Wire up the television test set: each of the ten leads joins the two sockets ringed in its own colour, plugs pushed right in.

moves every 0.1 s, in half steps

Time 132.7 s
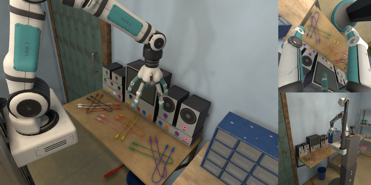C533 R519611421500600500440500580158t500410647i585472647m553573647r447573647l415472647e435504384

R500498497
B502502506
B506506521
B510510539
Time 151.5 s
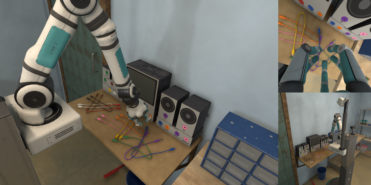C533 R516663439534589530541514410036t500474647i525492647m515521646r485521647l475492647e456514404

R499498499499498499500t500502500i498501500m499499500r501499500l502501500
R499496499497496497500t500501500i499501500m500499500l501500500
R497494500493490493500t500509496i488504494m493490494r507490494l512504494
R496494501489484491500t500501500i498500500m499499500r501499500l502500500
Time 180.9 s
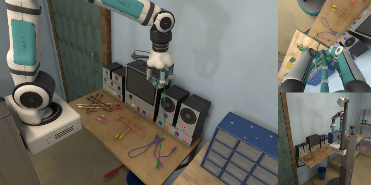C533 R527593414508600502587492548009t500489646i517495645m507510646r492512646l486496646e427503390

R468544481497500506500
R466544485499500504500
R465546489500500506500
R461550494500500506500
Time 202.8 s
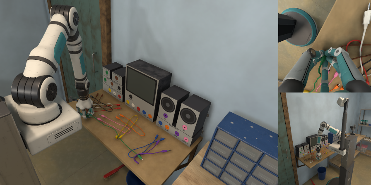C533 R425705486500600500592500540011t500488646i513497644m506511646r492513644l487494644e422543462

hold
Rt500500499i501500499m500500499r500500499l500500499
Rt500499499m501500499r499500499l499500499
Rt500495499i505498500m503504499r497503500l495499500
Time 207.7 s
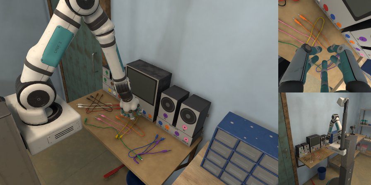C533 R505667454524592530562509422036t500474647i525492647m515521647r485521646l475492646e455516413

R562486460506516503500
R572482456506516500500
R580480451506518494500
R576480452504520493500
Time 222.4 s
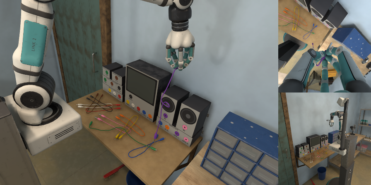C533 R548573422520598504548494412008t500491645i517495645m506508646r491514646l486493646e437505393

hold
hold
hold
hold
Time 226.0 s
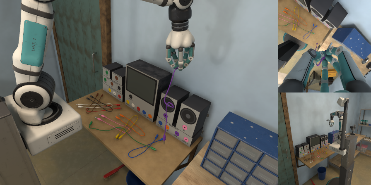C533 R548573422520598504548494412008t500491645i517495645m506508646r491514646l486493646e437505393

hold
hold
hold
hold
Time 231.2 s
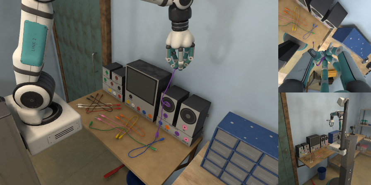C533 R548573422520598504548494412008t500491645i517495645m506508646r491514646l486493646e437505393

hold
hold
hold
hold
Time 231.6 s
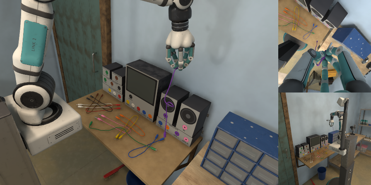C533 R548573422520598504548494412008t500491645i517495645m506508646r491514646l486493646e437505393

hold
hold
hold
hold
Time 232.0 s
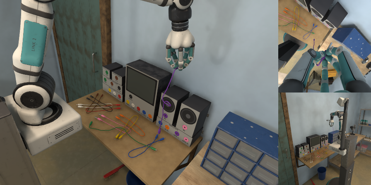C533 R548573422520598504548494412008t500491645i517495645m506508646r491514646l486493646e437505393

hold
hold
R501502501
R506508506
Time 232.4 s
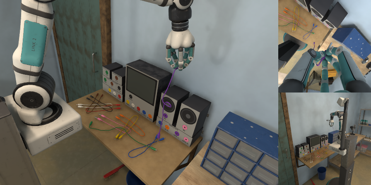C533 R548573422520598504548494412008t500491645i517495645m506508646r491514646l486493646e438505393

R514522517500500503500
R522534529501500504500
R530546537500500506500
R535552542500500506500
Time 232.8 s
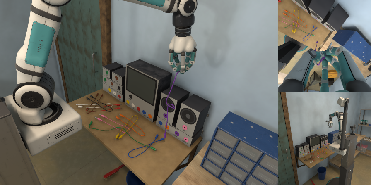C533 R553581428517598504548496412008t500491645i517495645m506508646r491514646l486493646e446508396

R533556543500498506500
R532558542500500506500
R530558540501500504500
R529560539500500503500
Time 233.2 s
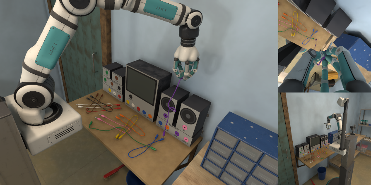C533 R561594438512599504548498412008t500491645i517495645m506508646r491514646l486493646e458515402

R523564536499500504500
R521566533499500504500
R515570524499500504500
R505574514500500506500
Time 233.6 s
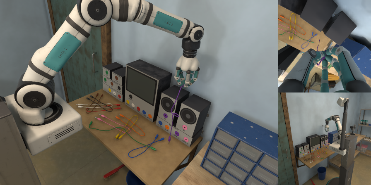C533 R566609446508600502548498412008t500491645i517495645m506508646r491514646l486493646e468523408

R492574497498500507500
R479570481497500506500
R469564468499500504500
R463558461499500504500
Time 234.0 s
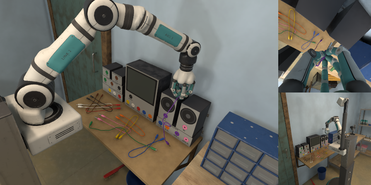C533 R562626443503600501548499412008t500491645i517495645m506508646r491514646l486493646e471525408

R460554455499500504500
R460552453
R460550453499500501500
R459550451
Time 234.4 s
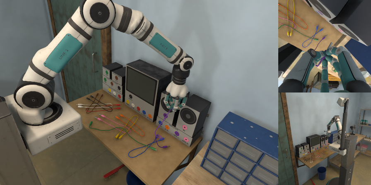C533 R554638433501600500548499412008t500491645i517495645m506508646r491514646l486493646e469523405

R461552451500500503500
R463554453
R467558451500500500500
R470558454
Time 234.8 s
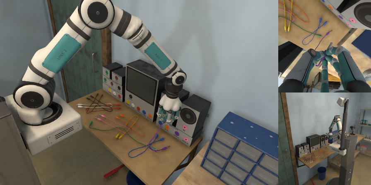C533 R546651422500600500548500412008t500491645i517495645m506508646r491514646l486493646e470523402

R477562456
R484564457
R492568460
R501570466
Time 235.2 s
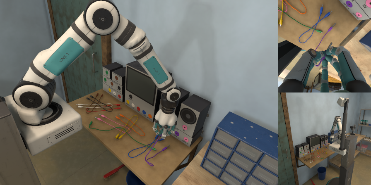C533 R543665413500600500548500412008t500491645i517495645m506508646r491514646l486493646e475527399

R510572473
R517572481t500513492i482505489m487483486r512482487l520510486
R523572489t500514491i481505488m487482485r513481486l522510485
R530572496t500515490i480506487m486481483r514480485l523510484
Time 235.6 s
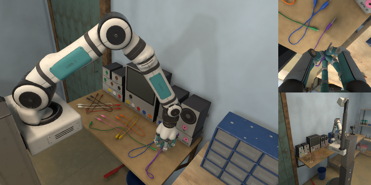C533 R547682409500600500548500412008t500491645i517495645m506508646r491514646l486493646e485538399

R535568508t500517488i477507484m484479480r515478482l525511481
R539562521t500518488i476508483m483478479r515476481l526511481
R542550532
R543538539
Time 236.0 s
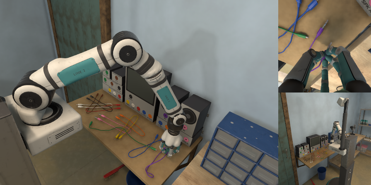C533 R556696413500600500548500412007t500491645i517495645m506508646r492514646l487493646e494553402

R537524539
R529512533
R517504520
R507502510
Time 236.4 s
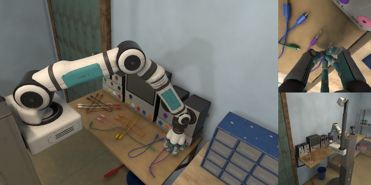C533 R563700420500600500548500412007t500491645i517495645m506508646r492514646l487493646e496561405

R500506503
R500512500
R499514499
R497512500
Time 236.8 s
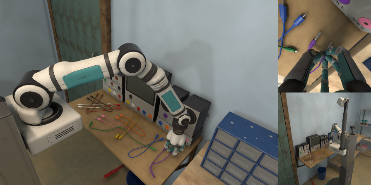C533 R563703420500600500548500412007t500491645i517495645m506508646r492514646l487493646e497564406

R497506500
Rt500516489i477509483r516475479l522512482
Ri478508484r515477481l524512481
Rm487481482
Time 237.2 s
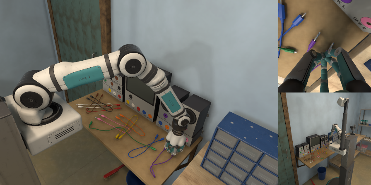C533 R563704420500600500548500412000t500496642i511497642m503505643r492507643l490496644e497564406

hold
Rt500494504i507497504m503503503r499505503l497500502
Rt500497504i503498504m501500503r501502503l500501502
Ri502499504
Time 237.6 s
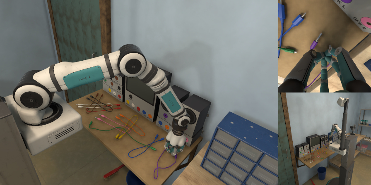C533 R563704420500600500548500412003t500493645i515495645m505507646r491510646l487495647e497564406

Rt500501502m498496503r503498501l505503500
Rt500500501i496502501m498497503r502499500l502502499
Rt500492501i499500500m504506499r499502500l499500499
Rt500488500i503499499m506509496r497505499l495499498
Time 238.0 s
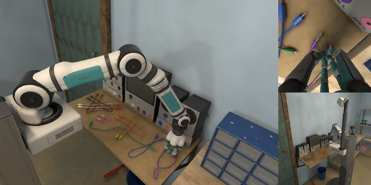C533 R563704420500600500548500412003t500492647i514495648m505506650r492510647l486495648e497564406

Rt500485500i507498499m510514499r495508499l493498499
Rt500487500i510497500m509513499r494509500l490497500
hold
Rm504507499
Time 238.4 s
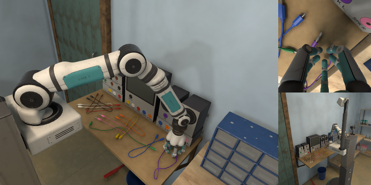C533 R563704420500600500548500412031t500476647i522493647m514518647r486519647l478493647e497564406

hold
Rm502503500r499501500
Rm500500501
R497496500
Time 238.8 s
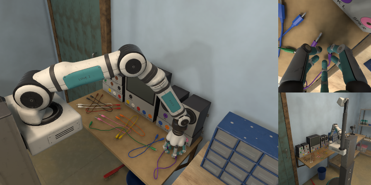C533 R563704420500600500548500412037t500474647i524492647m516522646r485521647l476492647e497564406

R497494500
R499494499
R499488499
R497482500
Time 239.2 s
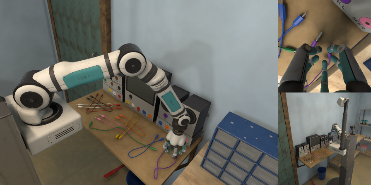C533 R563703420500600500548500412036t500474647i524492647m515521647r485521647l476492647e497563406

R497468500
R497454500
R499446499
R499444499
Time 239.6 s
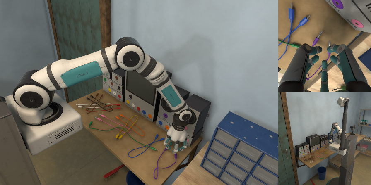C533 R563694420501600500548500412036t500474647i524492647m515521647r485521647l476492647e495557405

R497460500
R497482500
hold
hold
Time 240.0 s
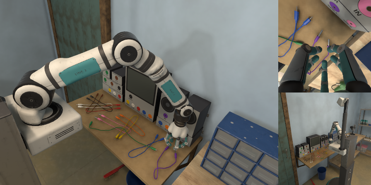C533 R563689420500600500548500412036t500474647i524492647m515521647r485521647l476492647e493553405

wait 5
R499498501
hold
R497498500
hold
Rt500501500i499501500m499499500r501499500l502501500
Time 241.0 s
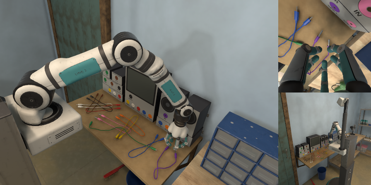C533 R563689421500600500548500412036t500474647i524492647m515521647r485521647l476492647e493553405

R496498499500500497500t500505500i495502500m497496500r503496500l505502500
R493498498502498493500m497495500l506502500
R486500497503494486500t500505500i494502500m497495500r503496500l506502500
R475502494506492475500t500505500i494502500m496495500r504496500l506502500
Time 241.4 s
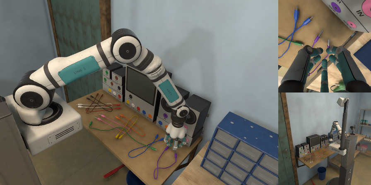C533 R562689420509600502551497414025t500480647i519494647m512517647r488517647l482494647e492550405

R463504491506488463500t500505500m497496500r503496500
R455506488505486459500t500505498i493502497m496494497r504494497l507502497
R462506487505490465500t500501499i499500499m499499499r501498499l500500499
R472504491506494475500t500501500i499500500m499499500l499500500
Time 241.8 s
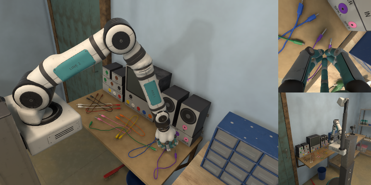C533 R554691418534594507555486418015t500484646i514495646m509512646r491512645l486495646e487542403

R476504498507494482500i501500501
R480504497509494483500t500500501r500500501
R482504493514496486500
R480506491521498491500
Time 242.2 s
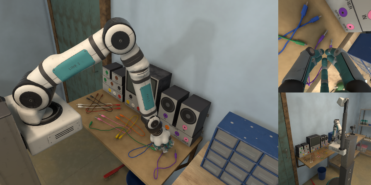C533 R550692417544588517557487418015t500484647i515495647m509512647r491513647l485495647e487541401

R480510491531498495500
R480512491538500499500
R483514491537500504500
R486518494534498506500
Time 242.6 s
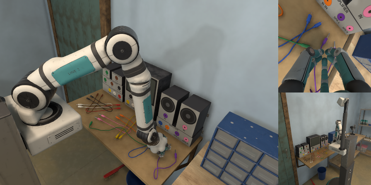C533 R547695416544581540557510418015t500484647i515495647m509512647r491513647l485495647e491545392

R492514497525498506500
R494508497513500504500
R496504499506500503500
hold
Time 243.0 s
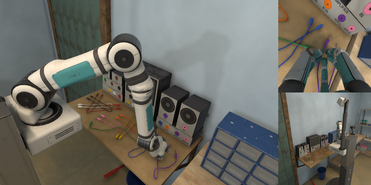C533 R546697416541578548557519420015t500484647i515495647m509512647r491513647l485495647e493550387

hold
hold
R499498499
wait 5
R505498509
R511500517
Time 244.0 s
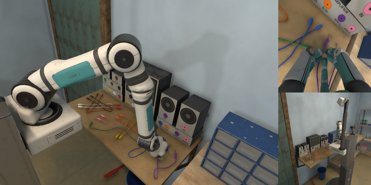C533 R547697417541578548557519420015t500484647i515495647m509512647r491513647l485495647e494550387

R515502522501502499500
R515502522
R517502523
R518504524
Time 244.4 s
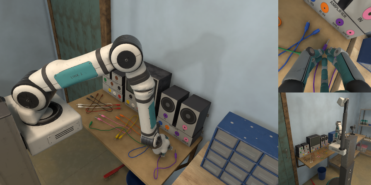C533 R550698422542577548556520420015t500484647i515495647m509512647r491513647l485495647e495552391

R518504522
R515506522500502500500
R514508520
R510510516
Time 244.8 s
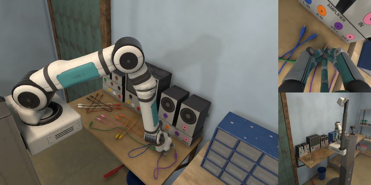C533 R554700427542577547555520419015t500484647i515495647m509512647r491513647l485495647e496555394

R507510510
R503512503
R500512500
R500514500
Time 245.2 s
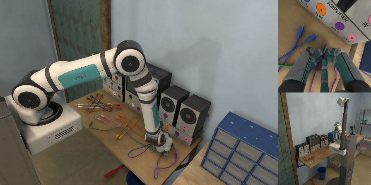C533 R556703429542577547555520419015t500484647i515495647m509512647r491513647l485495647e497558396

R497516500
R497516500
R497512500r497499500
R497512500l498503501
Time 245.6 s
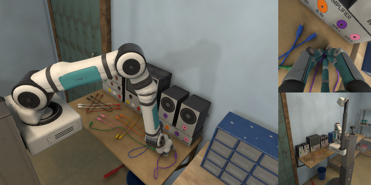C533 R556705429542577547555520419014t500484647i515495647m509512647r495513645l488493646e498560396

Rr494499501l497504501
Rl496505502
Rr492500503
Rr491500503l495506502
Rl494506502
R497508500r490499504l494507502
R497510500r489499504
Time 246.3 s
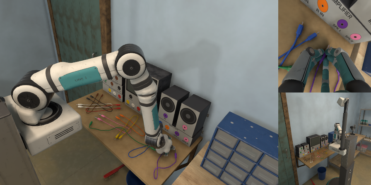C533 R556706429542577548555519419015t500484647i515495647m509512647r494514646l488492646e498561396

R497512500l493508502
Rr488498502
Rl492509502
Rr487498502
Rr486497503l491510502
Rl491511502
R497510500r485497503l490511502
R497506500r484496502l490512502
